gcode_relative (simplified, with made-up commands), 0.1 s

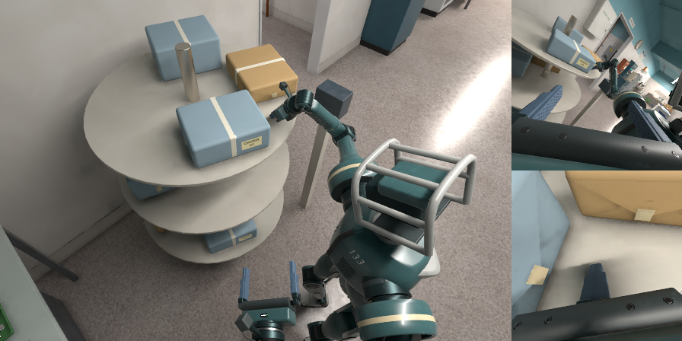R 300 -585 416, 47 -45 -76, -69 -72 0, 0. L 359 108 555, -6 -100 -7, -91 3 40, 110. Camera 398 337 1266, -2 -60 -80, -100 2 0

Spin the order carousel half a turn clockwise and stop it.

T1 G91 G1 X10.9 Y21.8 Z0.0 A0.3 B0.5 C0.8 S0.0
